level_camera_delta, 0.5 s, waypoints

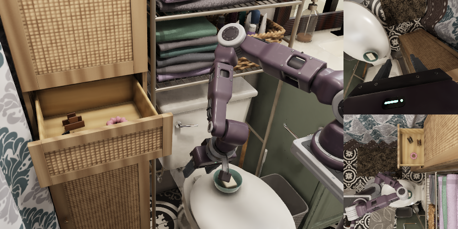R 98 725 697, -26 89 36, -92 -12 -36, 62. Camera 1106, 2 60 80, 100 -3 0

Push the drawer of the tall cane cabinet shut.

R345425402505499507500
